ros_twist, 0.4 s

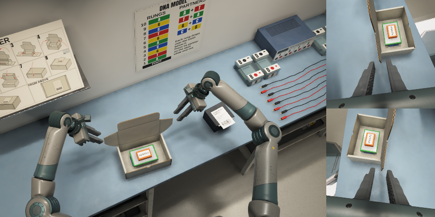R 709 -154 217, -1 50 -87, 100 2 0, 30. L 706 231 218, 1 -50 -87, -100 -1 0, 30. Base. Camera -66 262 1685, 48 -21 -85, -32 -94 5

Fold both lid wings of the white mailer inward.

right_twist: {linear: {x: -0.002, y: 0.036, z: -0.060}, angular: {x: 0.00, y: 0.00, z: 0.00}}
right_gripper: {position: 0.030}
left_twist: {linear: {x: -0.007, y: -0.034, z: -0.060}, angular: {x: 0.00, y: 0.00, z: 0.00}}
left_gripper: {position: 0.030}
cmd_vel: {linear: {x: 0.001, y: 0.000}, angular: {z: 0.000}}
